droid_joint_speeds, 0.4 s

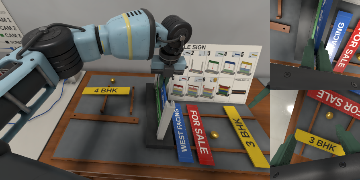R joints 128 57 -91 101 -70 97 90, 472 -296 260, -15 14 -98, 70 71 0, 76. L joints 121 7 -91 69 -86 92 -107, 566 7 214, 1 0 -100, 20 -98 0, 5. Torso joints 411. Base. Head 15 46. Camera 189 21 559, 67 18 -72, 26 -97 0

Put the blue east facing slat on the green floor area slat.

[0.00, 0.00, 0.00, 0.00, 0.00, 0.00, 0.00, 0.31, -0.21, 0.00, -0.11, 0.01, -0.15, -0.20, 0.01, 1.00, 0.000, 0.000, 0.000, 0.000, 0.00, 0.00]
